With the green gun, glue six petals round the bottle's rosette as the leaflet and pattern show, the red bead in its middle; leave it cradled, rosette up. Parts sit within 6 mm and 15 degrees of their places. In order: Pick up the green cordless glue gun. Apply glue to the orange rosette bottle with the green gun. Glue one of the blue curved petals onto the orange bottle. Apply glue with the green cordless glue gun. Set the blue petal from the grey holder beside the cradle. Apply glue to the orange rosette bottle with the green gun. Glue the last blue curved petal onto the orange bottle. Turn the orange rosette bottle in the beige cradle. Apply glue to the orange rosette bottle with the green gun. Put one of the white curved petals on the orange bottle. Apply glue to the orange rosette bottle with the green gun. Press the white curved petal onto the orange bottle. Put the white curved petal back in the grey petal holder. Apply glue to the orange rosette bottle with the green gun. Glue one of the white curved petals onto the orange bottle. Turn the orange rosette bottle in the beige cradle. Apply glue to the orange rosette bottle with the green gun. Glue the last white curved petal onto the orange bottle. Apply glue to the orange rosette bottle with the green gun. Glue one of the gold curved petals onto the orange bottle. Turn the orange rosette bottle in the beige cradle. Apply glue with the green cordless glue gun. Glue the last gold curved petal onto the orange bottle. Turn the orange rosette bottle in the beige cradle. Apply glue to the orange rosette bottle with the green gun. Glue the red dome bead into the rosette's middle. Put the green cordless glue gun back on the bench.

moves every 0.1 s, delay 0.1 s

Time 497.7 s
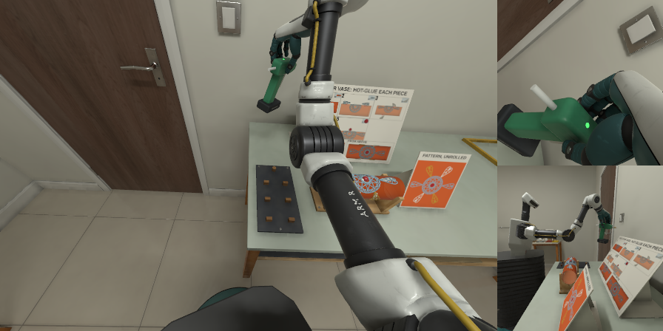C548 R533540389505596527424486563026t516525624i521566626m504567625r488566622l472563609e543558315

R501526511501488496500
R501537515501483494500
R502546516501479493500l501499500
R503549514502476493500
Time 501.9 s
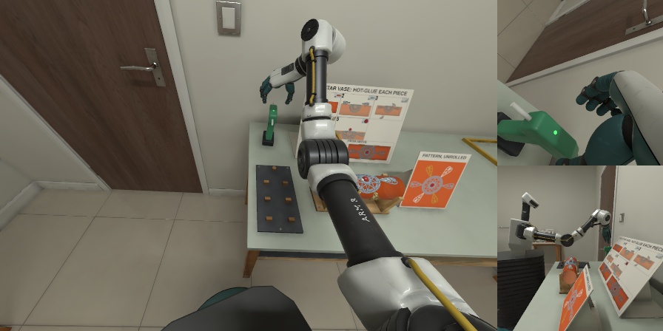C548 R535568396504594535400500510070t515505624i521589626m504589625r487590622l473591608e550566313

R499457493
R499467495
R499477496
R499488497
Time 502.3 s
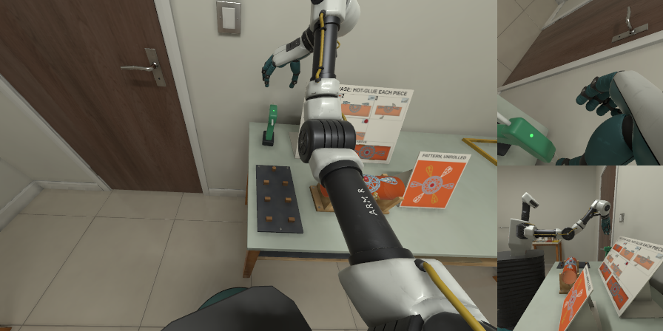C548 R535553394504594534400500510070t515505624i521589626m504589625r487590622l473591608e548553315

R500494498
hold
hold
hold
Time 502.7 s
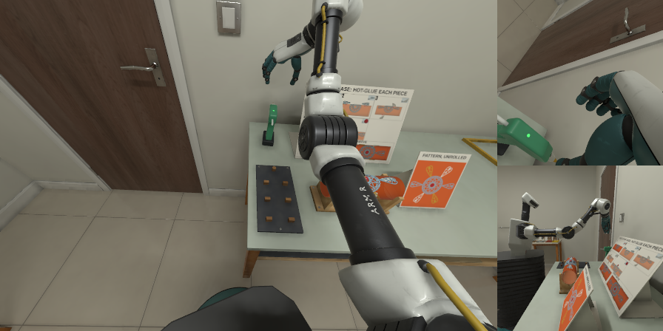C548 R535552394504594534400500510070t515505624i521589626m504589625r487590622l473591608e547552315

hold
hold
hold
hold
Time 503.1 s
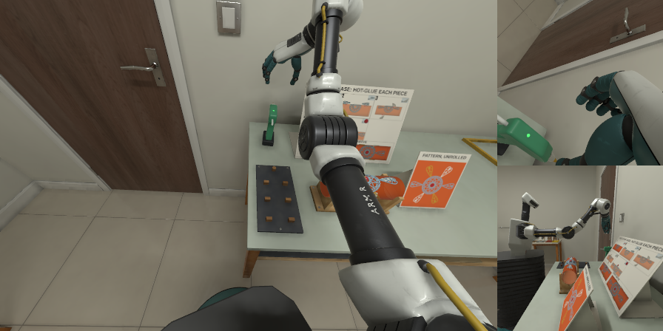C548 R535552394504594534400500510070t515505624i521589626m504589625r487590622l473591608e548552315

hold
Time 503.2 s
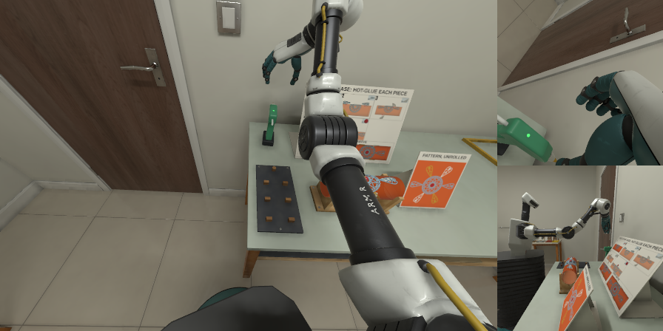C548 R535552394504594534400500510070t515505624i521589626m504589625r487590622l473591608e548552315

hold
hold
hold
hold
hold
hold
hold
hold
hold
hold
R499498498
done
